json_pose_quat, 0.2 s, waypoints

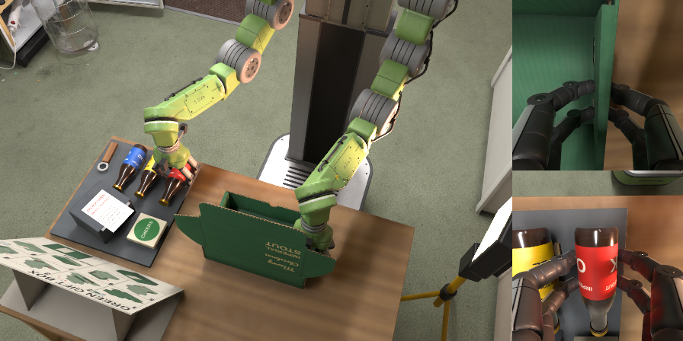R 479 -312 798, -5 0 -100, -2 100 0, 40, tips 18 -28 146, 18 28 146, -18 27 146, -18 -28 146. L 583 114 799, 6 7 -100, -3 100 7, 4, tips 18 11 145, 18 -9 142, -18 -8 143, -18 11 145. Base. Camera 1089 161 1910, -52 -20 -83, -35 94 -1
{"right": {"position": [0.479, -0.312, 0.798], "rotation": [0.025, 0.012, -1.000, 0.001], "gripper": 0.040, "thumb": [0.018, -0.028, 0.146], "index": [0.018, 0.028, 0.146], "middle": [-0.018, 0.027, 0.146], "ring": [-0.018, -0.028, 0.146]}, "left": {"position": [0.583, 0.114, 0.799], "rotation": [0.033, -0.016, 0.999, 0.037], "gripper": 0.004, "thumb": [0.018, 0.011, 0.145], "index": [0.018, -0.009, 0.142], "middle": [-0.018, -0.008, 0.143], "ring": [-0.018, 0.011, 0.145]}, "base": [0.000, 0.000, 0.000]}

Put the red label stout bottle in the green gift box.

{"right": {"position": [0.478, -0.311, 0.800], "rotation": [0.024, 0.012, -1.000, 0.002], "gripper": 0.025, "thumb": [0.018, -0.011, 0.141], "index": [0.018, 0.004, 0.138], "middle": [-0.018, 0.003, 0.139], "ring": [-0.018, -0.002, 0.138]}, "left": {"rotation": [0.033, -0.016, 0.999, 0.035], "gripper": 0.000, "thumb": [0.018, 0.001, 0.141], "index": [0.019, 0.011, 0.130], "middle": [-0.017, 0.017, 0.126], "ring": [-0.017, -0.008, 0.137]}}
